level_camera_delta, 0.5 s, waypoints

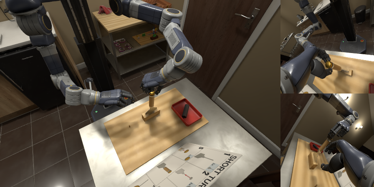R -86 546 381, 57 82 5, 82 -57 7, 44, tips 15 17 125, 24 76 126, 6 76 126, -10 40 66, -21 39 60. L 36 482 397, 0 100 0, 95 0 -30, 25, tips 14 -25 124, 24 -65 125, 7 -66 125, -11 -43 56, -22 -42 51. Base. Camera 1521, -3 78 62, 100 4 0

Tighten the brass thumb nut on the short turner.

R500500500500500500501t500500500i500500500r500500500l501500499 L501500500500411500513t501504500i500492500m500492500r500502505l501503507 B500500500
